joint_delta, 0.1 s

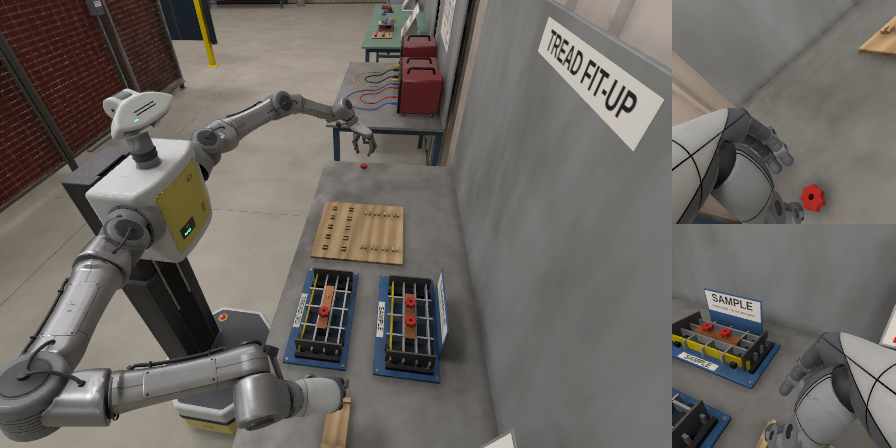R joints 52 91 -61 107 106 -32 25, 628 -399 152, -5 49 -87, 99 10 0, 21, tips 14 25 134, 17 77 136, 7 47 80, -11 43 71. L joints 64 83 -122 39 12 49 97, 584 780 82, 0 -2 -100, -99 15 0, 41, tips 14 -22 134, 25 -80 136, 7 -80 135, -11 -43 71. Torso joints 746. Base. Camera 730 -753 959, -14 74 -66, 99 17 -3

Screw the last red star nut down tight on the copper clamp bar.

R502501497500502501498501t500500500i501500500m500500500r500500499 L447465520454533492484501t500500500r500500500 B500500500
